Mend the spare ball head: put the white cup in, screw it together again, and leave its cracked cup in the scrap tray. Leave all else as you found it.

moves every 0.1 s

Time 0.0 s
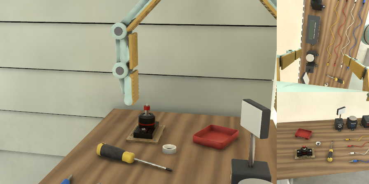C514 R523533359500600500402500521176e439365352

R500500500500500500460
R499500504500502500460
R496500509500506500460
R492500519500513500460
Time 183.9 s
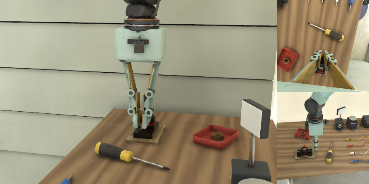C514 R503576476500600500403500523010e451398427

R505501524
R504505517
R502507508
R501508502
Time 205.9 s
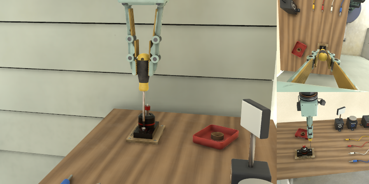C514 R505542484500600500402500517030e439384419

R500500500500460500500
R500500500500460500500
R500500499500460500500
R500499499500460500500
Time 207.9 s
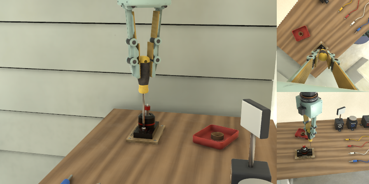C514 R505543484500600501409500459030e439385419

R500501501499541500500
R500501500500540500500
R501501500500540500500
R501501500500541500500
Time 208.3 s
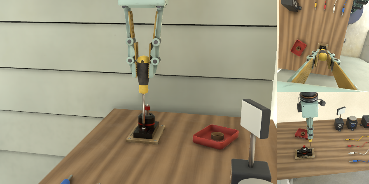C514 R505544484500600501404500527030e439385419

R501501501499541500500
R500501500500540500500
R500501499500540500500
R501501500500540500500
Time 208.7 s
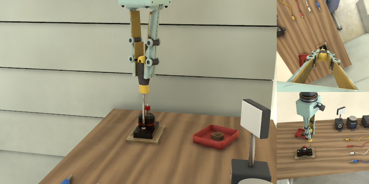C514 R505544484500600501437499578030e440385419

R500501500499540500500
R500501500499540500500
R500501500500540500500
R501501500500540500500
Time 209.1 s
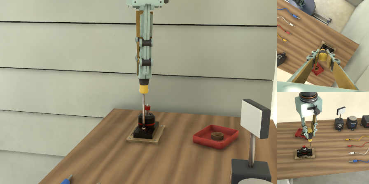C514 R505544485500600501492499600030e439385419

R501501500500540500500
R500501500500541500500
R500501499500540500500
R500501500500540500500
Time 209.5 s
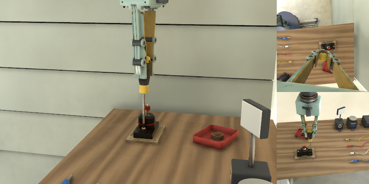C514 R505544484500600501551499586030e439385419

R501501500500540501500
R500501500500540500500
R500501499500540500500
R500501499500540500500
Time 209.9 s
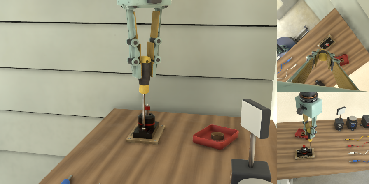C514 R505544484501600501591499541030e439385419

R501501500500540501500
R500501500500541501500
R499501500499540500500
R499501500500540500500
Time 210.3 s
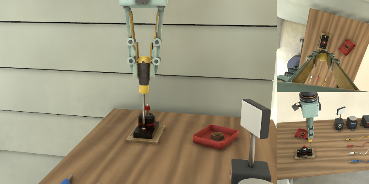C514 R505544484500600500599500488030e440385419

R500500500500535500500
R501497499500520501500
R500495500500501500500
R500495500500480500500
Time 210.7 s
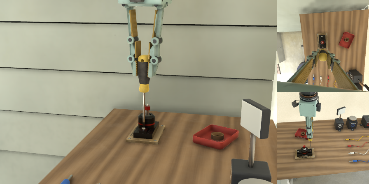C514 R505543484500600500591500459030e439385419

R500498501500465499500
R501500500500460500500
R500500500500460500500
R500500500500460500500
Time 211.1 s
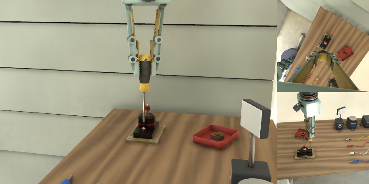C514 R505542484500600500599500515030e439385419

R499500500500460500500
R500500500500460500500
R500499501500460500500
R500499501500461500500
